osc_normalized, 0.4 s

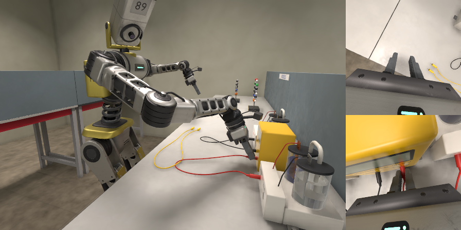R 593 -158 44, 48 -8 -87, -17 -99 0, 11. L 359 452 201, 50 5 -86, 10 -100 0, 32. Base. Camera 426 -839 350, -18 95 -23, 98 19 0

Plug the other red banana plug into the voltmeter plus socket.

[0.000, 0.000, 0.000, 0.000, 0.000, 0.000, 0.42, 0.000, 0.000, 0.000, 0.000, 0.000, 0.000, 0.42, 0.000, 0.000, 0.000]
